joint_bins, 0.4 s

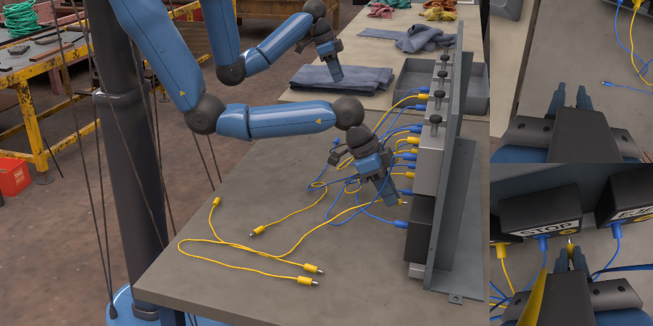R joints -13 20 79 -7 -69 13, 657 -111 76, 50 0 -86, 1 -100 0, 13. L joints 42 1 124 14 -106 -31, 408 441 172, 38 3 -93, 8 -100 0, 24. Torso joints 775. Base. Camera 732 -1136 681, -35 82 -46, 93 37 -4

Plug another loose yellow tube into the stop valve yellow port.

129 137 117 129 125 129 0 128 128 128 128 128 128 65 128 128 128 128
